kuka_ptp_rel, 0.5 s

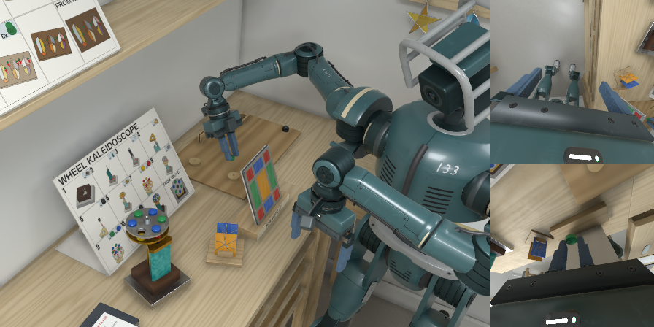R joints 83 120 -95 99 115 -90 63, 171 -543 178, -3 44 -90, -100 -5 1, 21. L joints 103 8 -81 87 -77 102 -99, 416 -31 339, 0 0 -100, 0 -100 0, 110. Torso joints 453. Base. Camera 1119 415 1145, -58 -55 -60, -72 69 6

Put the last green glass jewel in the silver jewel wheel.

R: PTP_REL {A1 -0.55, A2 -16.84, A3 10.82, A4 -4.10, A5 2.10, A6 1.18, A7 25.56}
R: GRIP(14.8)
L: PTP_REL {A1 0.01, A2 -0.01, A3 0.01, A4 -0.07, A5 0.01, A6 0.02, A7 -0.05}
